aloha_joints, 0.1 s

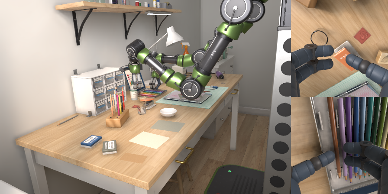R joints -5 44 51 -26 -97 -87, 711 -182 752, 0 24 -97, 1 97 24, 12, tips 0 -15 129, 12 14 131, -12 14 131. L joints 6 23 106 30 -100 142, 601 221 872, 0 0 -100, 71 -71 0, 17, tips 0 18 130, 12 -17 131, -12 -16 130. Torso joints 500. Base. Camera -117 1251 1188, 52 -81 -28, -85 -52 -6
[0.104, 0.398, 1.856, 0.528, -1.737, 2.480, 0.14, 0.000, 0.018, 0.130, 0.012, -0.017, 0.131, -0.012, -0.016, 0.130, -0.084, 0.762, 0.894, -0.456, -1.689, -1.524, 0.10, 0.000, -0.015, 0.129, 0.012, 0.014, 0.131, -0.012, 0.014, 0.131, 0.500, 0.000, 0.000, 0.000]

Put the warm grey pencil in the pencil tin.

[0.104, 0.399, 1.861, 0.529, -1.739, 2.482, 0.14, 0.000, 0.018, 0.130, 0.012, -0.017, 0.130, -0.012, -0.016, 0.130, -0.084, 0.758, 0.910, -0.461, -1.697, -1.538, 0.10, 0.000, -0.016, 0.130, 0.012, 0.014, 0.131, -0.012, 0.015, 0.131, 0.500, 0.000, 0.000, 0.001]
